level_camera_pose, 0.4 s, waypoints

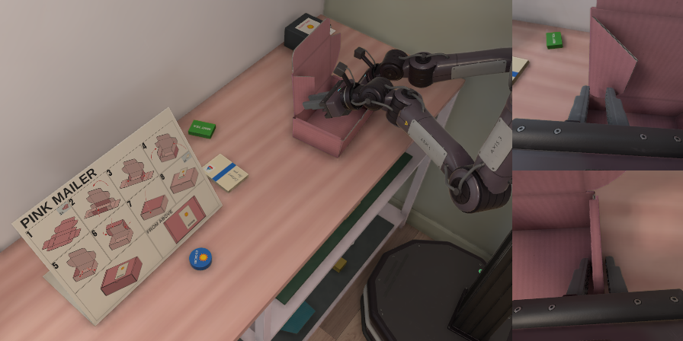R 290 1053 1174, -42 84 34, 54 -6 84, 22. L 149 941 1025, -70 55 46, 55 0 84, 22. Base. Camera 1076, 0 77 64, 100 0 0
R573763544458584534554494584022 L537735506430555546555500584022 B500500500

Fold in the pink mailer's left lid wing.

R572767544457582536555492583022 L547735491439568540555500583022
